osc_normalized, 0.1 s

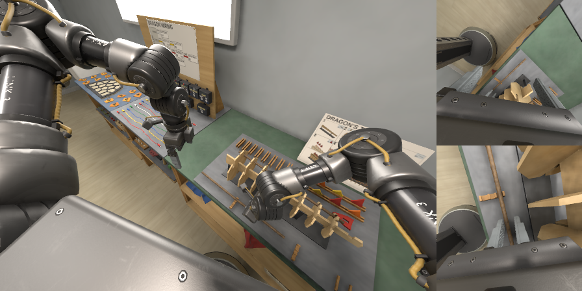R 398 -22 72, 33 18 -93, 90 -34 26, 22. L 401 260 323, 0 0 -100, 99 16 0, 110. Base. Camera 125 27 728, 63 23 -74, 34 -94 0

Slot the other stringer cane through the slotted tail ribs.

[0.002, 0.004, -0.013, 0.000, 0.000, 0.000, 0.60, 0.000, 0.000, 0.000, 0.000, 0.000, 0.000, -1.00, 0.000, 0.000, 0.000]
